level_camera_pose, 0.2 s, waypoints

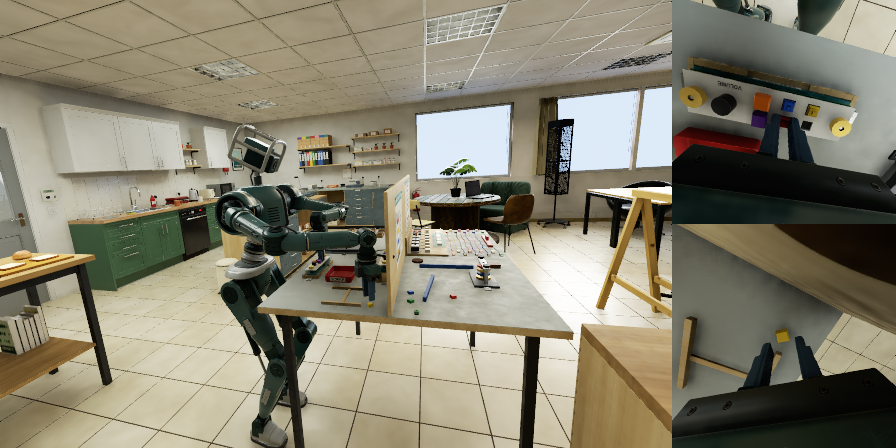R 87 448 985, 0 100 0, 38 0 -93, 32. L -101 439 1421, 1 100 0, 29 0 96, 13. Base. Camera 492, -1 19 98, 100 7 0
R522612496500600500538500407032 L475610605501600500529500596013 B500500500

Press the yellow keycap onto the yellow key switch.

R522617497 L475610605501600500529500596003
